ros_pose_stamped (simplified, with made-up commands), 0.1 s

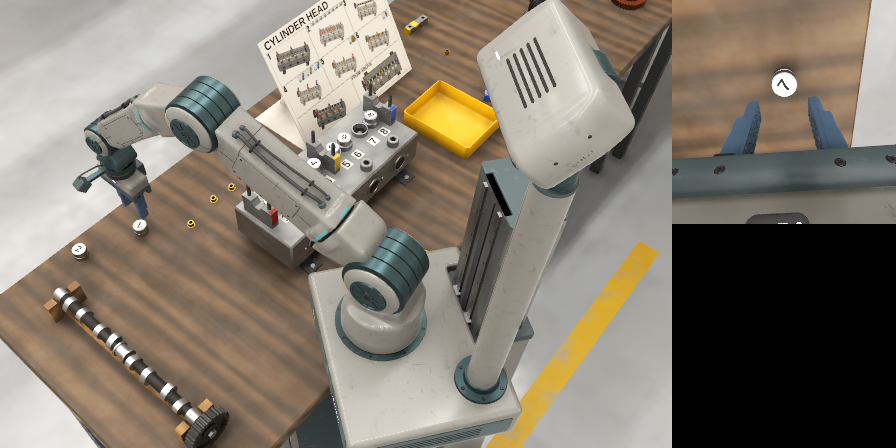R 498 -440 91, -1 1 -100, 60 -80 -1, 45. Base. Camera 278 610 1312, -13 -59 -80, -98 22 0
pose: {position: {x: 0.4983, y: -0.4401, z: 0.0908}, orientation: {x: -0.949, y: -0.316, z: 0.003, w: 0.006}}
gripper: {position: 0.0455}
base: {forward: 0.0000, left: 0.0000, turn_left: 0.000}

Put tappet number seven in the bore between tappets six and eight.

pose: {position: {x: 0.5022, y: -0.4410, z: 0.0737}, orientation: {x: -0.949, y: -0.316, z: 0.000, w: 0.004}}
